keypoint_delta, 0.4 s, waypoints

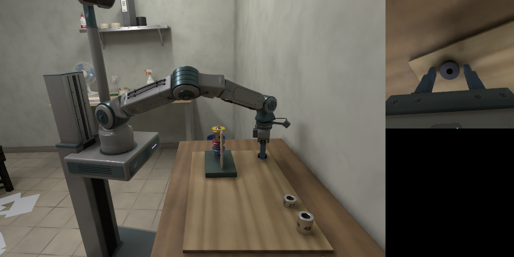R 289 437 878, 0 100 0, -31 0 -95, 55. Camera 1328, -2 33 94, 100 5 0

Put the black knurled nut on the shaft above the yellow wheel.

R500504500
